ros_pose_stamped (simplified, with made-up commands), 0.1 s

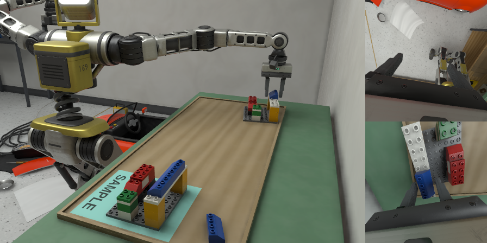R 300 -711 913, 0 0 -100, -18 98 0, 44. L 288 364 1074, 0 0 -100, 0 -100 0, 110. Base. Camera -951 -834 1272, 86 36 -37, 38 -92 0
right_pose: {position: {x: 0.3004, y: -0.7109, z: 0.9125}, orientation: {x: -0.092, y: 0.996, z: 0.001, w: 0.000}}
right_gripper: {position: 0.0436}
left_pose: {position: {x: 0.2884, y: 0.3641, z: 1.0736}, orientation: {x: 1.000, y: 0.000, z: 0.000, w: 0.000}}
left_gripper: {position: 0.1100}
base: {forward: 0.0000, left: 0.0000, turn_left: 0.000}

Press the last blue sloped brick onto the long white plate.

right_pose: {position: {x: 0.2937, y: -0.7105, z: 0.9435}, orientation: {x: -0.091, y: 0.996, z: 0.001, w: 0.000}}
left_pose: {position: {x: 0.2884, y: 0.3642, z: 1.0735}, orientation: {x: 1.000, y: 0.000, z: 0.000, w: 0.000}}
base: {forward: -0.0001, left: 0.0000, turn_left: 0.000}
